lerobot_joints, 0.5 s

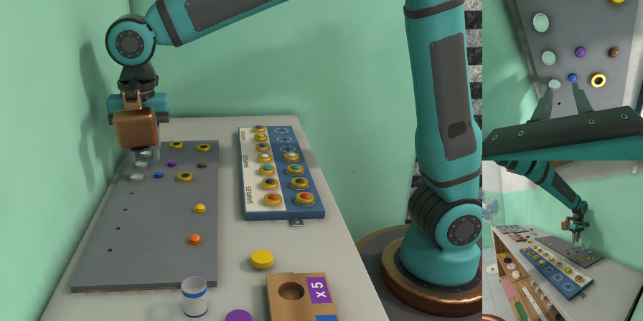R joints -16 10 100 0 69 -89, 718 194 64, 1 0 -100, -96 -26 -1, 37. Camera 401 948 414, 14 -90 -42, -99 -15 -2
{"j1.pos": -16.4, "j2.pos": 10.0, "j3.pos": 100.1, "j4.pos": 0.0, "j5.pos": 68.8, "j6.pos": -88.8, "grip.pos": 34}

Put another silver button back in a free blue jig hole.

{"j1.pos": -16.7, "j2.pos": 11.6, "j3.pos": 98.6, "j4.pos": -0.2, "j5.pos": 68.1, "j6.pos": -88.8, "grip.pos": 34}
